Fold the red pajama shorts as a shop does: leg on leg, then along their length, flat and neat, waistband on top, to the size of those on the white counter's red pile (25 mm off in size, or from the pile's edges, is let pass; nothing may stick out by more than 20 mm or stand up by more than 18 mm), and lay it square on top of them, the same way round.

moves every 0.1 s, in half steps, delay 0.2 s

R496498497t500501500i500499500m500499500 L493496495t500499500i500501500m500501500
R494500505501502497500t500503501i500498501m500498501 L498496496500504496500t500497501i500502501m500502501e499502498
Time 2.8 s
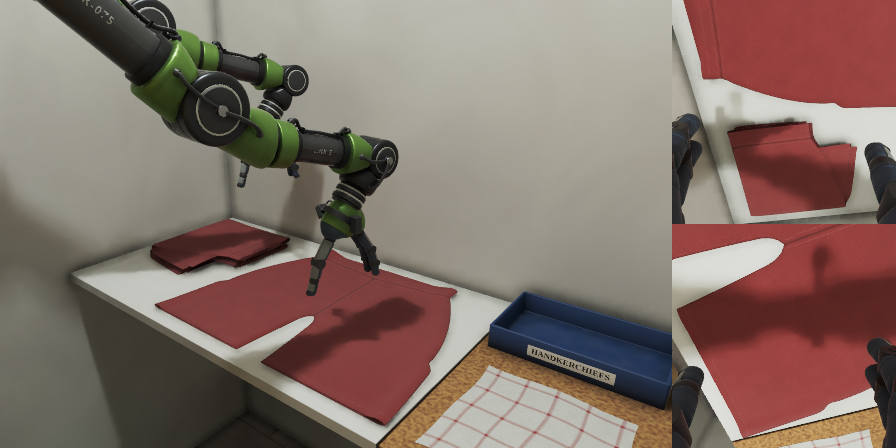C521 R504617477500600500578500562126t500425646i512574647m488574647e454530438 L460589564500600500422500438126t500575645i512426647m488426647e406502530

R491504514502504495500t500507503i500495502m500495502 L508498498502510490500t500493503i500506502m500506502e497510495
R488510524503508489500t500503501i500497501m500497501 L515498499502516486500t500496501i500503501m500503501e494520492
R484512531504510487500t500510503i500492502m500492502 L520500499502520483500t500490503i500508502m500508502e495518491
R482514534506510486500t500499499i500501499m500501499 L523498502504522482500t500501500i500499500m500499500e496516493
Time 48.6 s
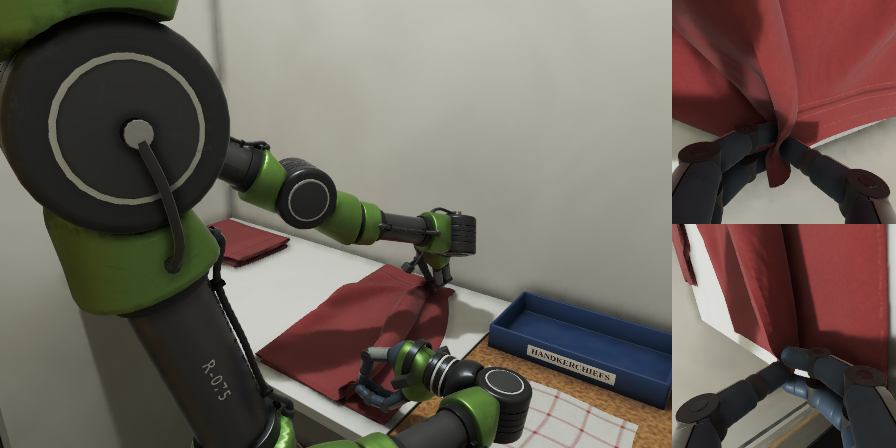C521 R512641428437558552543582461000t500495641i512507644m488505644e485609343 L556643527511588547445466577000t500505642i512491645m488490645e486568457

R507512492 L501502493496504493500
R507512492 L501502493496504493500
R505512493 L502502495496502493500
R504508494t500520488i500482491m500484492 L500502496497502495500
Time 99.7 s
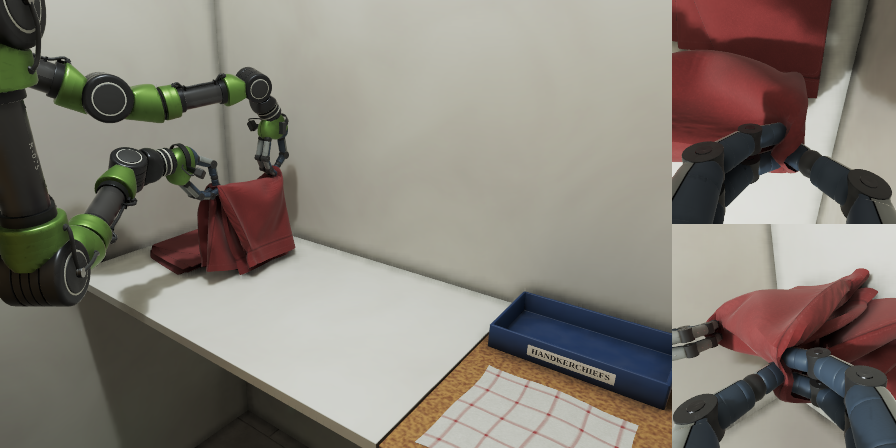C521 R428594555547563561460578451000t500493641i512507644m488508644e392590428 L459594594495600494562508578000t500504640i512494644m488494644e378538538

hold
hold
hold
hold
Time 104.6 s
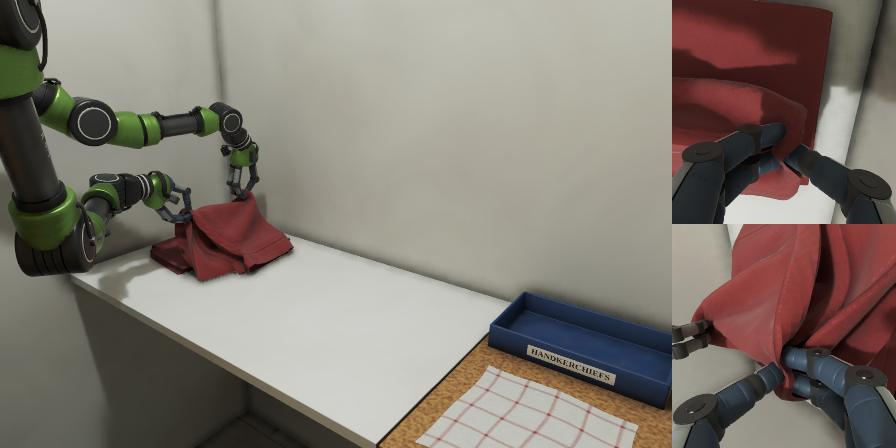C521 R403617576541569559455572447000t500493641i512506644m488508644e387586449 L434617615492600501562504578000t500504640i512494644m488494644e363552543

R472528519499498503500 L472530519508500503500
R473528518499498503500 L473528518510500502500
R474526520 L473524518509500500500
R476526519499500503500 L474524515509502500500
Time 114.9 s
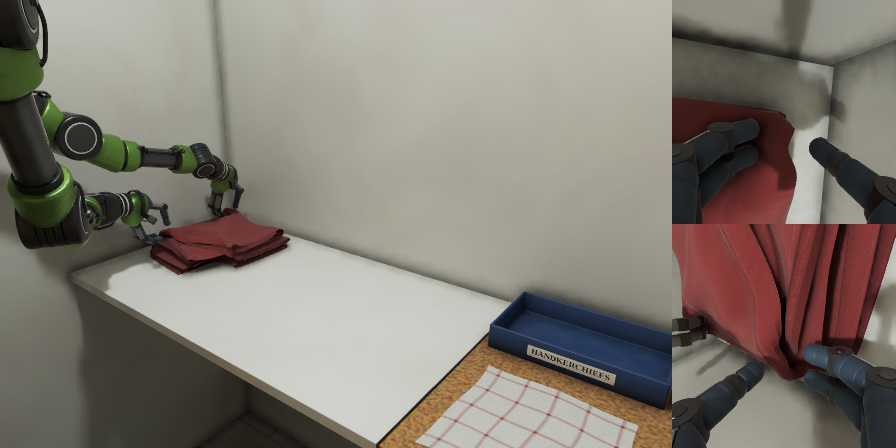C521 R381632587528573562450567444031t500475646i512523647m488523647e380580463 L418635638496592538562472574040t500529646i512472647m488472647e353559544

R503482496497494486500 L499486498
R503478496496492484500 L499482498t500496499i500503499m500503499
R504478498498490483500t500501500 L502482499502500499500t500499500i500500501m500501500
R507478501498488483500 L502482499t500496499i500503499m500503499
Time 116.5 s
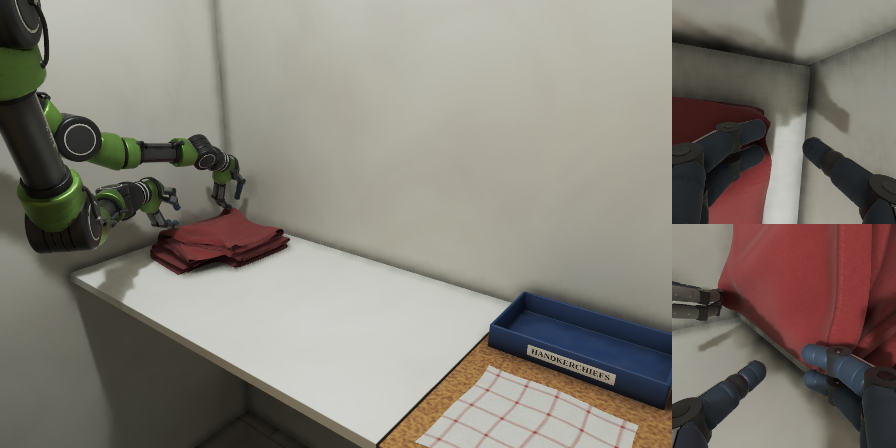C521 R388624595524568570478573436029t500477646i512523647m488523647e385582461 L420628641500591541561467572030t500524645i512477647m488477647e353560544

hold
hold
R499502498 L500500496
R499506498 L498504496
R500512500498500501500 L499510498
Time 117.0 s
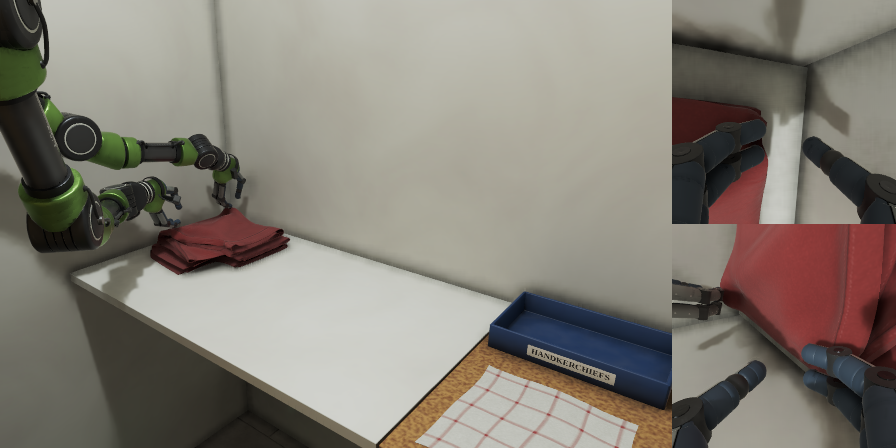C521 R390624596522567571480574436029t500477646i512523647m488523647e386582461 L420628642501591541561467572029t500524646i512477647m488477647e353560544

R497516499 L499512498499500498500
R497520499 L499514498
R497522499498500501500 L499514498
R497522499 L497514499
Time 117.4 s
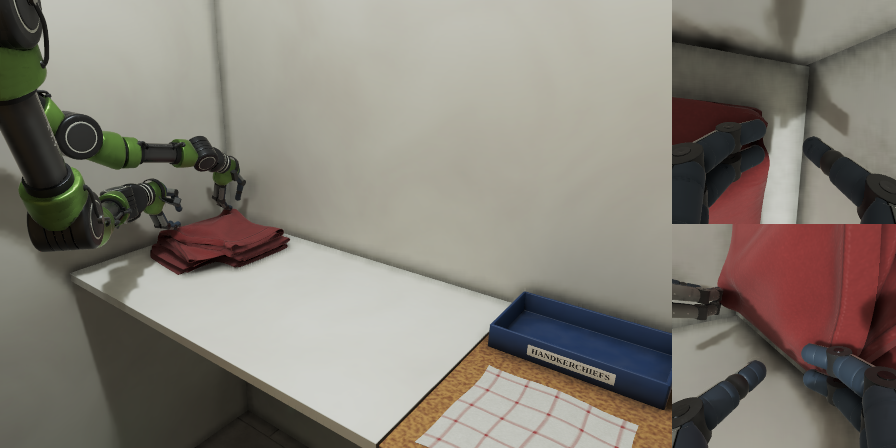C521 R390625596522568570480574435029t500477646i512523647m488523647e386581462 L420629642501591541561467572029t500524646i512477647m488477647e353559544

R497522499498500501500 L497514499
R496522497498500501500 L497516499
R498520496 L499514498499500498500
R499516498498500501500 L499510498
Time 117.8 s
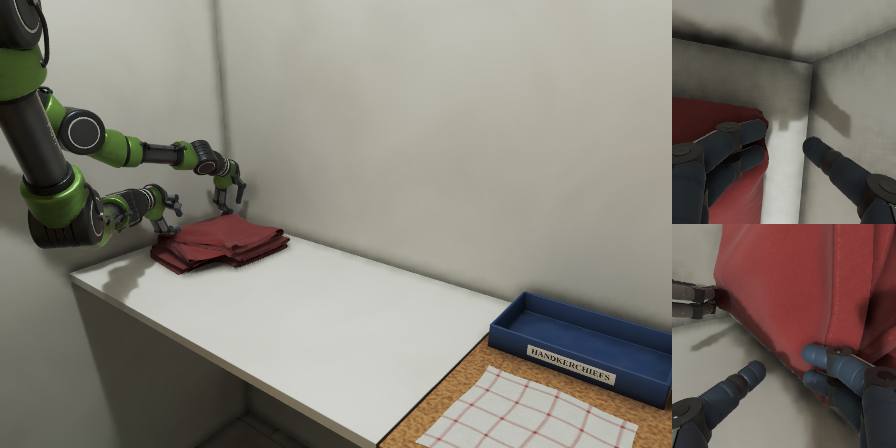C521 R389630596522569569479573435029t500477646i512522647m488522647e385580463 L420632642502591541560466572029t500524646i512477647m488477647e354556546

R499514498 L498508496
Li500499500
hold
hold
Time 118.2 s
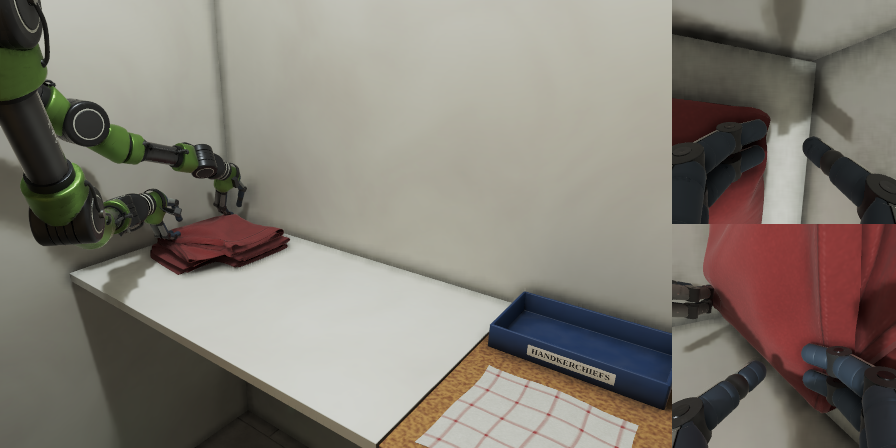C521 R389633596521569569479572434028t500477646i512522647m488522647e385580465 L421635643502591540560466573029t500524646i512478647m488477647e357552549

Lm500499500
Li500499500
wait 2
R501494497 L497492495i500499500
R501488497 L496488493m500500499
R502480495 L495482491
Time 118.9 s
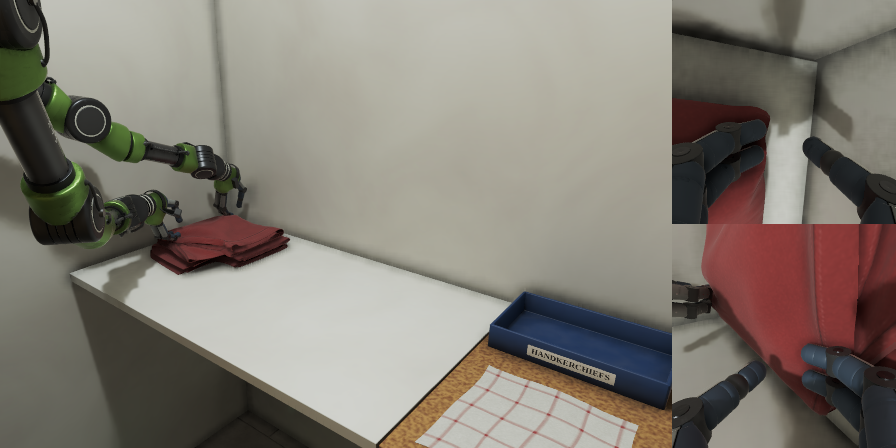C521 R389634596521570569479572434028t500477646i512522647m488521646e385580465 L421635643502591540560466573029t500524646i512477646m488477647e357551549

R502476495500498500500 L495476491i500499500
R504472491 L495474491500498500500
R506472490 L495472491m500500501
R510474484500502500500 L497470490i500501500
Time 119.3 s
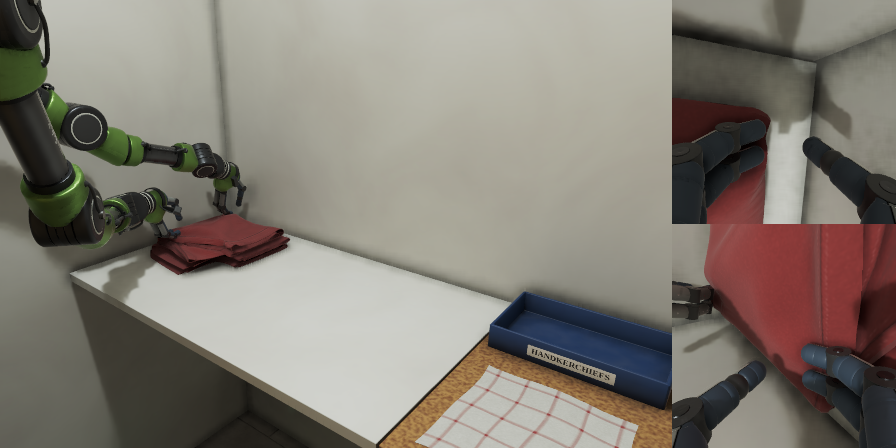C521 R389631596521570568479572433028t500477646i512522647m488522647e385580464 L420634642502591540560466573030t500524646i512477646m488477646e355555547

R514476479 L496470488502498499500i500501500
R519478472498506501500 L497470490503498501500
R522482468498508501500 L495472491
R524486468498508501500 L497472490500498500500
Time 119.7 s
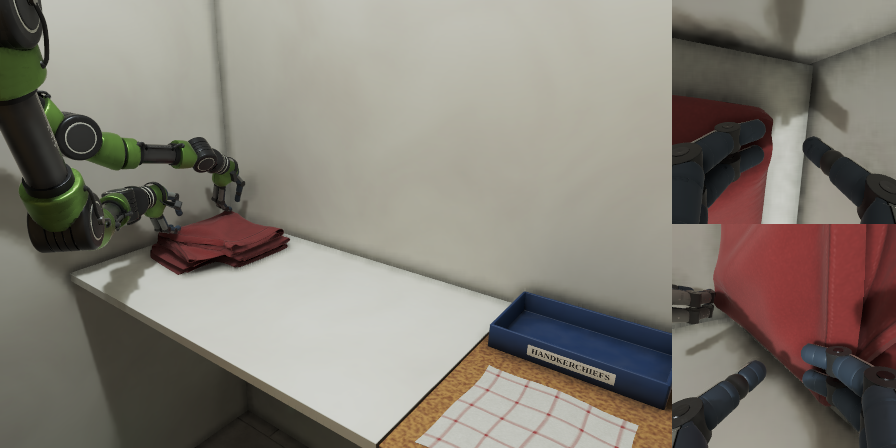C521 R390628594521570568479572433028t500477646i512522647m488522647e386582460 L420630641502592540559467573030t500524646i512477646m488477647e352560544

R524490468498508501500 L497474490500498500500
R522492468 L498478492
R518492473500506500500 L497480495
R512496480
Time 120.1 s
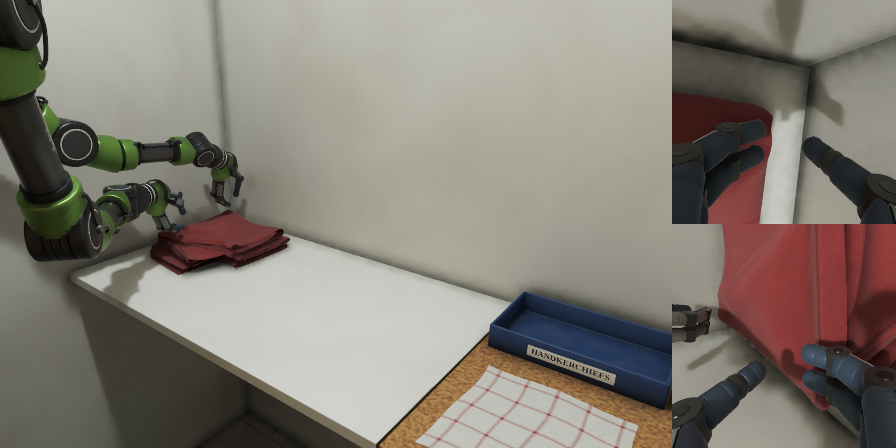C521 R393625590523571567476571433028t500477646i512522647m488522647e387584455 L420626640501591541559466574029t500524646i512477646m488477647e351563541

L498492496
R502498495 L498496496500498500500
hold
hold
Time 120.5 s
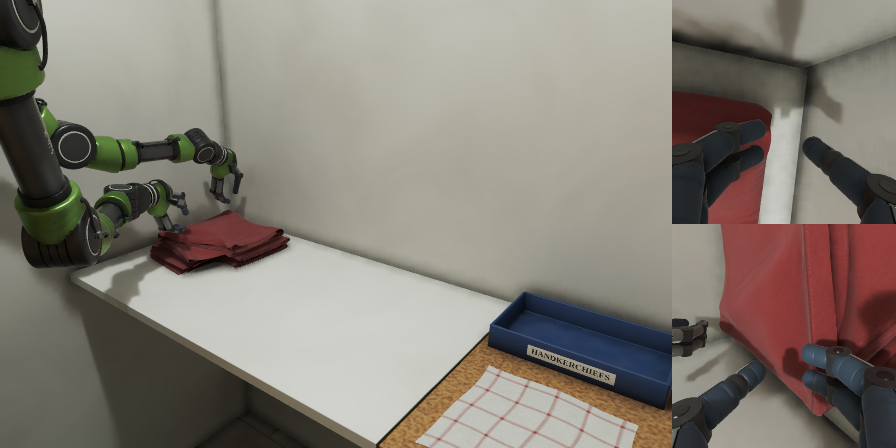C521 R397624586525571566474571434028t500477646i512522647m488522647e388585452 L419623640501591541558466574029t500524646i512477646m488477647e350564541

hold
R501498497 L497498490497498499500t500501499i500499500m500499499
R504498498 L495498482495494498500t500502499i500498500m500498499
R506498499 L495500473490492498500m500498500
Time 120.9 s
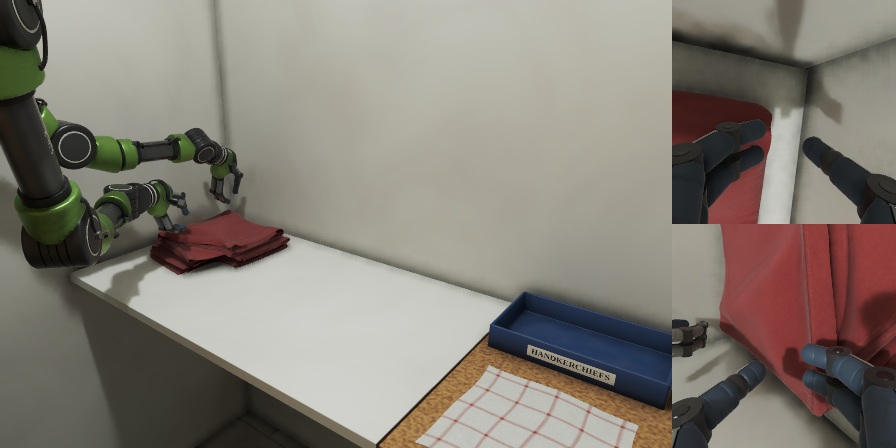C521 R397624586525571566474571434028t500477646i512522647m488522647e388585452 L419623640501591541558466574029t500524646i512477646m488477647e351564541

R507498501 L492500468486490498500t500502500i500498500m500498500
R509498500 L493500465483488498500
R509498500 L492500463483484498500t500502500i500497500m500498500
R509498500 L491502460480482497500t500502500i500498500
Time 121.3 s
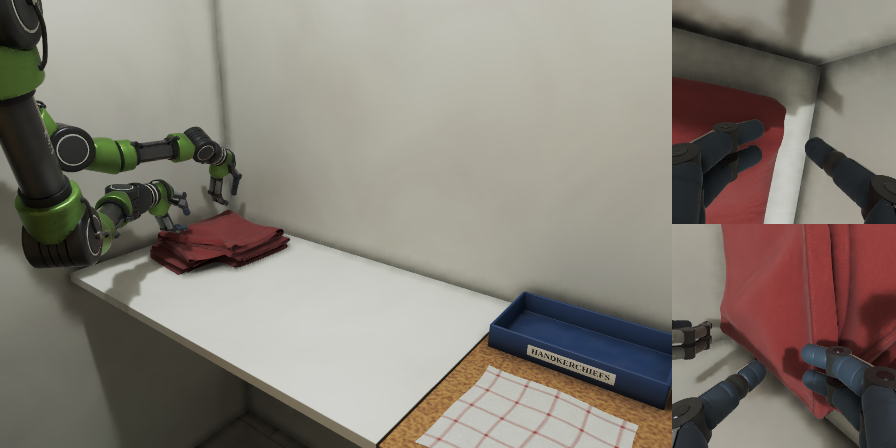C521 R397624586525571566474571434028t500477646i512522647m488522647e388585452 L419623636500593535554470579033t500526645i512475646m488475646e350565539

R510498502 L491502457479482498500t500503500i500497500m500497500
R510498502 L491502455477482498500
R512500501 L491504455477482498500t500503500i500497500m500497500
R512502501 L491506457476480497500
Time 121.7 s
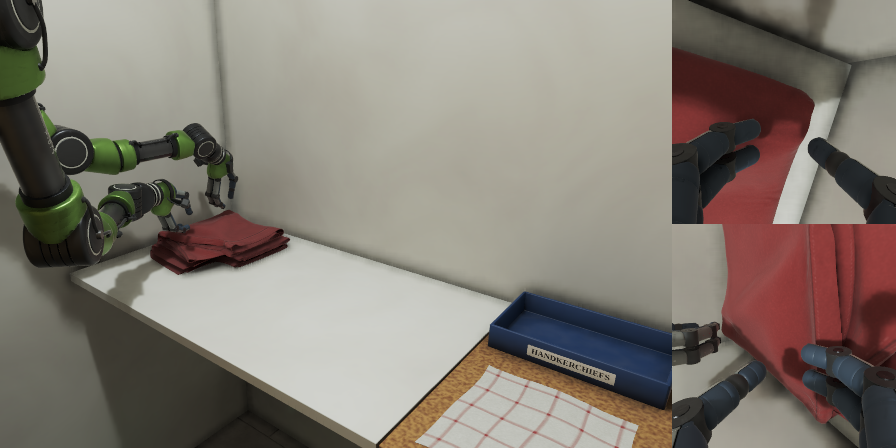C521 R399624587525571566474571434028t500477646i512522647m488522647e388585453 L417624629499597525545478587038t500528645i512473647m488473646e350566538

R512502501 L492506459478480496500t500503500i500497500m500497500
R510504502 L493506461478482496500
R510504502 L494508462479484498500t500503500i500497500m500497500
R510506502 L495512464481486498500
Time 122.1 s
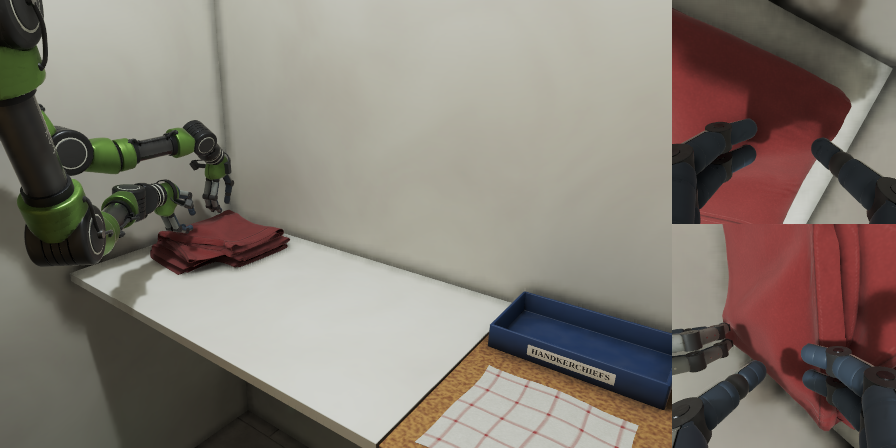C521 R401625587525571566474571434028t500477646i512522647m488522647e389585453 L416625622499599511535490593044t500531645i512470647m488470646e350566537

R510506502 L498512470486488498500m500498500
R510510502 L500514473490492498500
R510512502 L502516477493494499500
R507514501 L502518481
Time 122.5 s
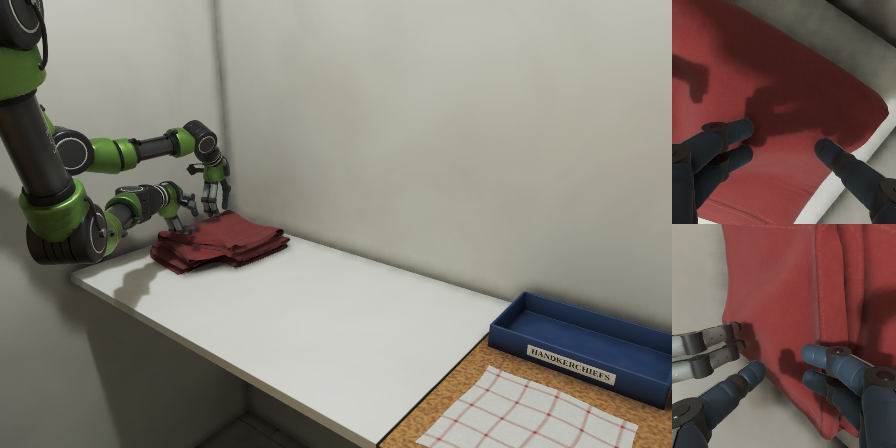C521 R402626588525571566474571434028t500477646i512522647m488522647e389584454 L415627617500600502528498596049t500533645i512468647m488468646e350566537

R507514501 L503518485
R505516502 L503518489
R505514502 L504518491
R505514502 L505518493502502499500
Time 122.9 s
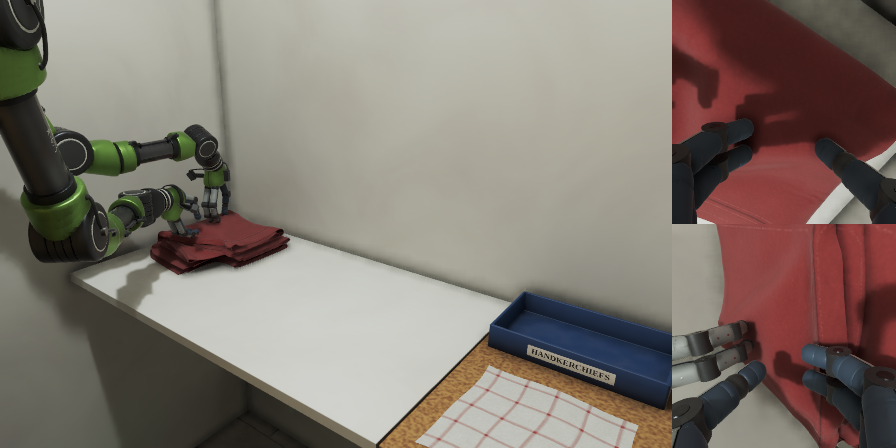C521 R404629588525571566474570434028t500477646i512522647m488522647e390584455 L416631614500600499525501597049t500534645i512467647m488467646e350567536

R504514500 L505518493
R504512500 L506516495503502501500
R504512500 L504516495
R504510500 L504514495
